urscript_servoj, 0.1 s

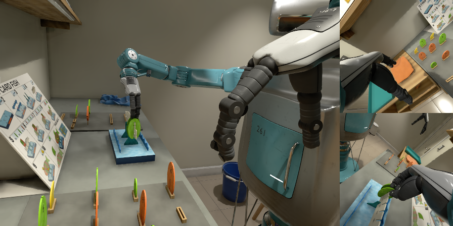R joints 86 60 -61 84 117 -88 -61, 509 -302 164, -4 5 -100, 5 100 5, 7, tips 15 36 125, 25 57 126, 7 59 125. L joints -14 113 58 124 95 -79 54, 450 289 317, 0 0 -100, -100 0 0, 96, tips 15 12 123, 21 -106 124, 4 -106 125. Torso joints 224. Base. Camera 623 459 399, -30 -91 -28, -95 29 9
servoj([1.4985, 1.0401, -1.0616, 1.4637, 2.0444, -1.5388, -1.0723]) # right
rq_move(237) # right
set_thumb([0.015, 0.036, 0.125]) # right
set_index([0.025, 0.057, 0.126]) # right
set_middle([0.007, 0.059, 0.125]) # right
servoj([-0.2467, 1.9777, 1.0128, 2.1641, 1.6604, -1.3736, 0.9435]) # left
rq_move(0) # left
set_thumb([0.015, 0.012, 0.123]) # left
set_index([0.021, -0.106, 0.124]) # left
set_middle([0.004, -0.106, 0.125]) # left
set_torso([0.224])
set_base([0.000, 0.000, 0.0000])

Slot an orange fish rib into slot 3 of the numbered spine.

servoj([1.5145, 1.0345, -1.0555, 1.4560, 2.0465, -1.5556, -1.0618]) # right
rq_move(220) # right
set_thumb([0.015, 0.033, 0.125]) # right
set_index([0.024, 0.061, 0.126]) # right
set_middle([0.007, 0.061, 0.125]) # right
set_base([0.000, 0.000, -0.0002])
